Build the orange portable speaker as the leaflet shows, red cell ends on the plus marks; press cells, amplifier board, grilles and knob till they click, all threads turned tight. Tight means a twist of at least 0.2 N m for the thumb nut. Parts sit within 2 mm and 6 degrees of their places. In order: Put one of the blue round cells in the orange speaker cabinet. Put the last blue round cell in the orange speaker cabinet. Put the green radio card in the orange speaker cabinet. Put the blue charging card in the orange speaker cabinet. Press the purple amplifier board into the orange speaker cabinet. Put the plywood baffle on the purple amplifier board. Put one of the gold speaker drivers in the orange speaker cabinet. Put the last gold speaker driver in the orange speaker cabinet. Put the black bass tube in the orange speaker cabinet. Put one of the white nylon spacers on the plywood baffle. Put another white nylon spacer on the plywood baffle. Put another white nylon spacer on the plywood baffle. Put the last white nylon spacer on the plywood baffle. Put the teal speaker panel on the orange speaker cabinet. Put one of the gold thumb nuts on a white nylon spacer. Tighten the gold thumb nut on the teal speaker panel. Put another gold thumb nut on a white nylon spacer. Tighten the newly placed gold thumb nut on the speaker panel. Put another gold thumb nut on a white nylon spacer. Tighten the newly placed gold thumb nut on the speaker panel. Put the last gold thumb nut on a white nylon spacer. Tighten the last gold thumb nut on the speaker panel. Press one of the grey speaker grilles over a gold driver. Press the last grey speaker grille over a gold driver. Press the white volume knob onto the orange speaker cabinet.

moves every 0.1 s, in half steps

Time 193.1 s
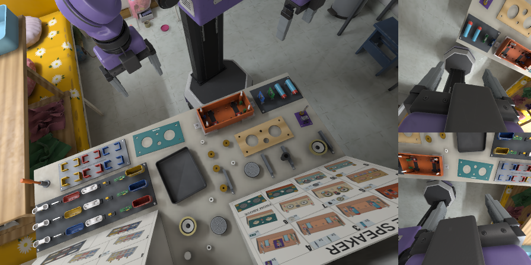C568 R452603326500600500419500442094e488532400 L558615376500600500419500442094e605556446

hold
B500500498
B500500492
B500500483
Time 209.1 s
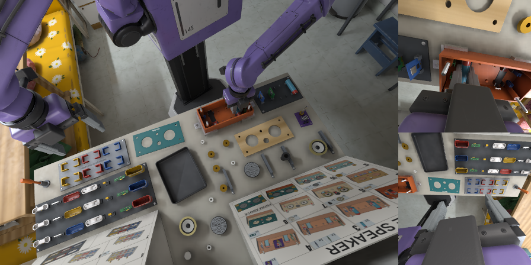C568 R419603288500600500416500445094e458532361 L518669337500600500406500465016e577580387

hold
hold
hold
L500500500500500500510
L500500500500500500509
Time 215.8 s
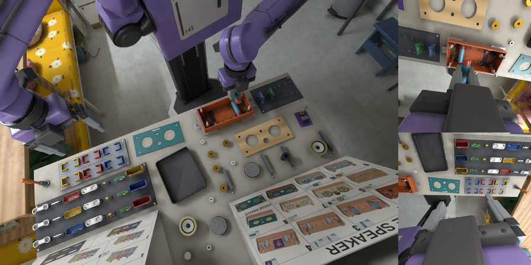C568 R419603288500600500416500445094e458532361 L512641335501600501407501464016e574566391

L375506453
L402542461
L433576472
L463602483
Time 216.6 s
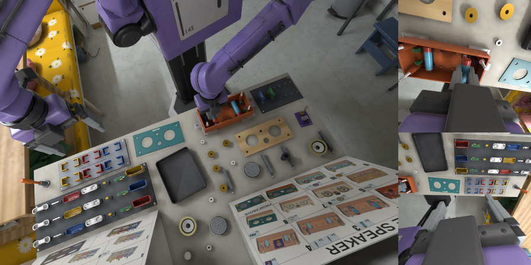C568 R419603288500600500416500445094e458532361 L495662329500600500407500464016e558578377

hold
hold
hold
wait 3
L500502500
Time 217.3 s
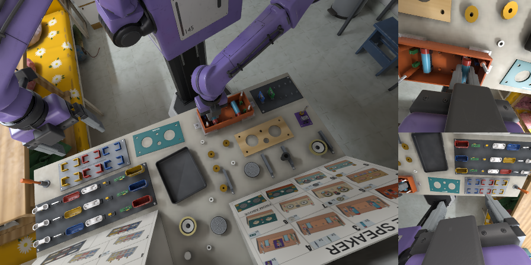C568 R418603288500600500416500445094e458532361 L495663329500600500407500464016e558580377

L500506500
L500510500500502500500
L500512500
L500514502
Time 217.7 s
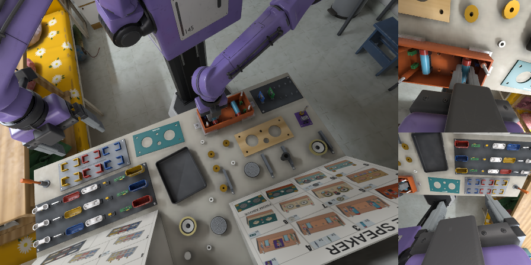C568 R419603288500600500416500445094e458532361 L495665329500600500406500465016e558581377

L500514502
L500514502
L500514500
L500514500
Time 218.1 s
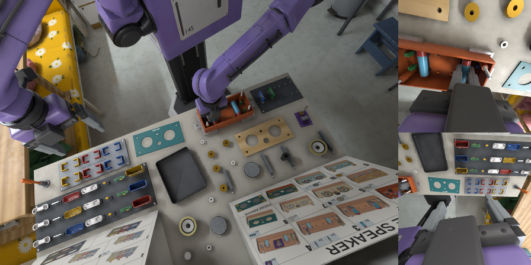C568 R419603288500600500416500445094e458532361 L495667329500600500406500465016e558582376

L500514500
L502516500
L502520500
L502522500
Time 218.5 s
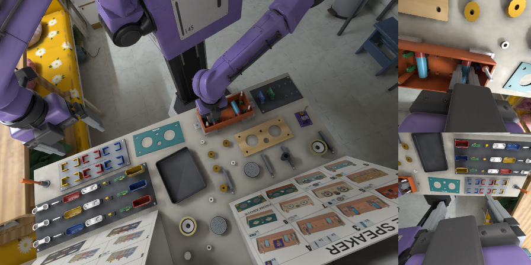C568 R418602288500600500416500445094e458532361 L495668329500600500406500465016e558583376

L502522500
L502520500
hold
hold
L500500500
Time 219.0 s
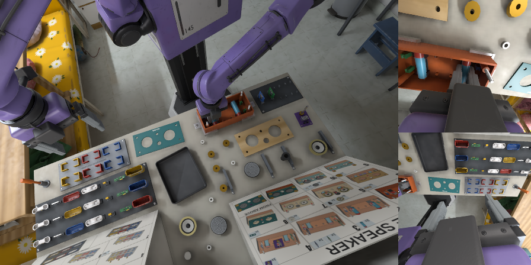C568 R418602289500600500416500445094e458532361 L495669329500600500406500465016e558583376

hold
hold
hold
hold
hold
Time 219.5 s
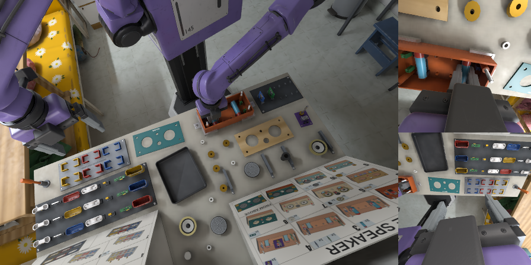C568 R419602288500600500416500445094e458532361 L495669329500600500406500465016e557583376

L502502500500500500510
L502500500500500500509
hold
hold
L500488500
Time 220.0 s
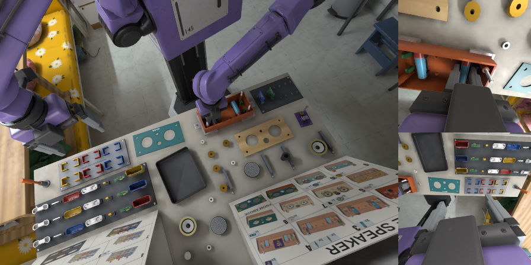C568 R418603288500600500416500445094e458532361 L495669329500600500406500465025e558583376

L500466500
L500434500
L502400500
L513384507
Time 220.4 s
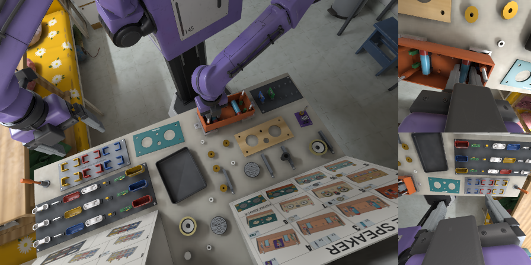C568 R419603288500600500416500445094e458532361 L495661329500600500406500465025e558579377

L536388514
L564412527
L594446538
L616474547500498500495
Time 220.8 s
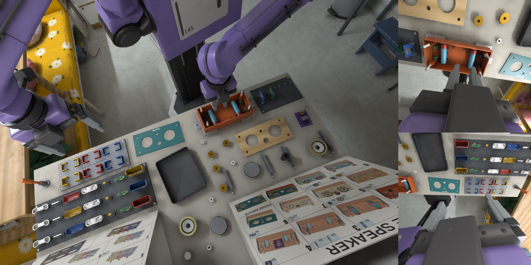C568 R418603288500600500416500445094e458532361 L503646332500600500406500465025e566570384

L632492553
L639498556
L641502557
L640502559
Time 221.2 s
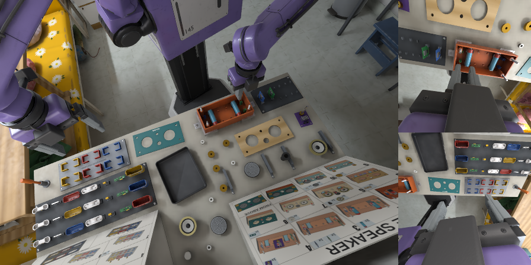C568 R419603288500600500416500445094e458532361 L524645340500600499407499464020e582569397

L639504556
L627510554
L611522546
L582534535
